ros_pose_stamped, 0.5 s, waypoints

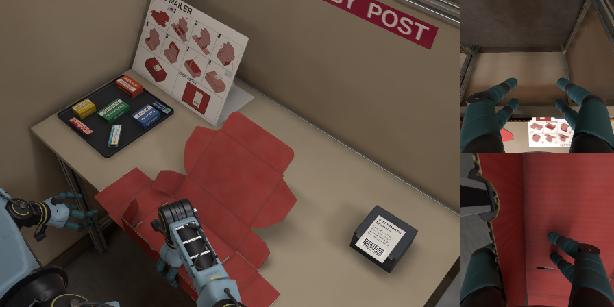R 381 -99 818, -7 -1 -100, 100 -1 -7, 39, tips 19 -33 131, 19 23 129, -19 29 130, -19 -31 131. L 343 268 763, 75 -2 -67, 4 100 1, 60, tips 19 38 132, 19 -38 131, -19 -38 131, -19 38 131. Base. Camera 44 -576 1919, 48 44 -76, 67 -74 0
right_pose: {position: {x: 0.3809, y: -0.0987, z: 0.8181}, orientation: {x: -0.710, y: -0.704, z: 0.027, w: 0.023}}
right_gripper: {position: 0.0395}
right_thumb: {thumb_x: 0.0185, thumb_y: -0.0328, thumb_z: 0.1310}
right_index: {index_x: 0.0186, index_y: 0.0229, index_z: 0.1294}
right_middle: {middle_x: -0.0186, middle_y: 0.0286, middle_z: 0.1296}
right_ring: {ring_x: -0.0186, ring_y: -0.0315, ring_z: 0.1308}
left_pose: {position: {x: 0.3426, y: 0.2680, z: 0.7630}, orientation: {x: 0.020, y: 0.912, z: -0.004, w: 0.409}}
left_gripper: {position: 0.0596}
left_thumb: {thumb_x: 0.0190, thumb_y: 0.0379, thumb_z: 0.1315}
left_index: {index_x: 0.0186, index_y: -0.0379, index_z: 0.1313}
left_middle: {middle_x: -0.0186, middle_y: -0.0381, middle_z: 0.1311}
left_ring: {ring_x: -0.0186, ring_y: 0.0381, ring_z: 0.1311}
base: {forward: 0.0000, left: 0.0000, turn_left: 0.000}

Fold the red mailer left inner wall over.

right_pose: {position: {x: 0.3801, y: -0.1000, z: 0.8123}, orientation: {x: -0.706, y: -0.706, z: 0.030, w: 0.034}}
right_gripper: {position: 0.0356}
right_thumb: {thumb_x: 0.0185, thumb_y: -0.0313, thumb_z: 0.1310}
right_index: {index_x: 0.0186, index_y: 0.0210, index_z: 0.1297}
right_middle: {middle_x: -0.0186, middle_y: 0.0244, middle_z: 0.1301}
right_ring: {ring_x: -0.0186, ring_y: -0.0266, ring_z: 0.1296}
left_pose: {position: {x: 0.3738, y: 0.2644, z: 0.7809}, orientation: {x: 0.019, y: 0.893, z: -0.007, w: 0.450}}
left_gripper: {position: 0.0600}
left_thumb: {thumb_x: 0.0190, thumb_y: 0.0381, thumb_z: 0.1315}
left_index: {index_x: 0.0186, index_y: -0.0383, index_z: 0.1313}
left_middle: {middle_x: -0.0186, middle_y: -0.0385, middle_z: 0.1311}
left_ring: {ring_x: -0.0186, ring_y: 0.0385, ring_z: 0.1311}
base: {forward: -0.0001, left: 0.0001, turn_left: 0.000}
